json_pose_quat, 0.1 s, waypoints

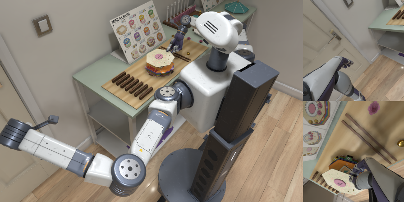R 565 -189 100, -26 95 -20, 5 -19 -98, 0, tips 15 43 123, 23 53 125, 6 53 125, -10 43 56, -22 42 51. L 229 703 223, 0 0 -100, -100 0 0, 96, tips 15 12 123, 21 -106 124, 4 -106 125, -13 -107 122, -28 -104 102. Base. Camera -374 631 925, 55 -41 -72, -58 -81 1
{"right": {"position": [0.565, -0.189, 0.100], "rotation": [0.629, -0.766, -0.103, 0.083], "gripper": 0.000, "thumb": [0.015, 0.043, 0.123], "index": [0.023, 0.053, 0.125], "middle": [0.006, 0.053, 0.125], "ring": [-0.010, 0.043, 0.056], "little": [-0.022, 0.042, 0.051]}, "left": {"position": [0.229, 0.703, 0.223], "rotation": [0.000, -0.707, 0.707, 0.000], "gripper": 0.096, "thumb": [0.015, 0.012, 0.123], "index": [0.021, -0.106, 0.124], "middle": [0.004, -0.106, 0.125], "ring": [-0.013, -0.107, 0.122], "little": [-0.028, -0.104, 0.102]}, "base": [0.000, 0.000, 0.000]}

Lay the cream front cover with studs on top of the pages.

{"right": {"position": [0.564, -0.188, 0.093], "rotation": [0.609, -0.782, -0.109, 0.076], "thumb": [0.024, 0.090, 0.088], "index": [0.017, 0.028, 0.110], "middle": [0.003, 0.026, 0.106], "ring": [-0.011, 0.044, 0.055], "little": [-0.021, 0.041, 0.051]}}
